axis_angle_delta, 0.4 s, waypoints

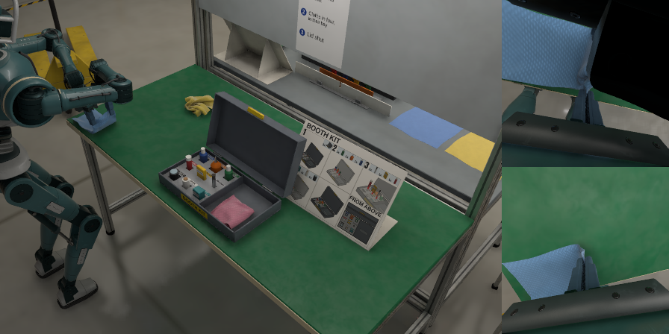R 410 -27 869, -3 -17 -98, 12 -98 17, 3. L 313 -40 867, 8 -16 -98, 14 -98 17, 3. Base. Camera -365 -1763 2094, 52 55 -65, 74 -68 1

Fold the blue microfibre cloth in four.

right position: -0.3 1.8 0.6; rotation: -0.98 -0.18 0.00 2.5; gripper: 0.4
left position: -0.3 1.8 0.5; rotation: -0.99 -0.17 -0.01 2.5; gripper: 0.4
base: 0.0 -0.1 0.0
